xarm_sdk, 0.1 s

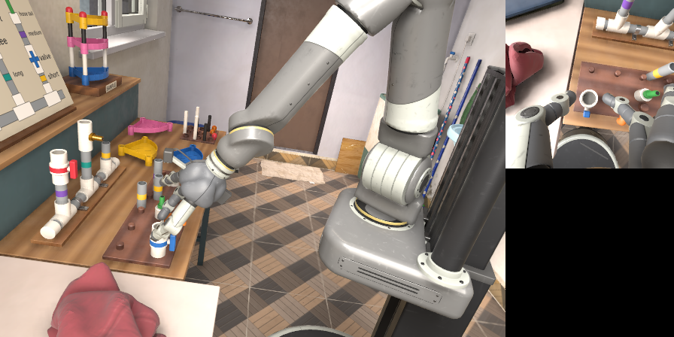R 491 233 87, 53 22 -82, 44 -90 4, 47, tips 0 -37 176, 30 124 157, 0 34 178, -30 124 157. Base. Camera 122 792 544, 29 -86 -42, -91 -38 15
arm.set_servo_cartesian([490.9, 233.4, 87.1, 177.4, -34.9, 27.4])
arm.set_gripper_position(262)
arm.move_thumb(0.0, -36.6, 175.6)
arm.move_index(30.3, 124.2, 157.4)
arm.move_middle(0.0, 33.6, 178.1)
arm.move_ring(-30.3, 124.2, 157.4)
base.move(0.0, 0.0, 0.0)

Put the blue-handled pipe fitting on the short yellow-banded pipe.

arm.set_servo_cartesian([490.9, 232.5, 78.0, 177.4, -34.9, 27.4])
arm.set_gripper_position(217)
arm.move_thumb(0.0, -32.6, 175.6)
arm.move_index(30.3, 124.5, 157.2)
arm.move_middle(0.0, 28.6, 178.1)
arm.move_ring(-30.3, 124.5, 157.2)
base.move(-0.1, 0.0, 0.0)
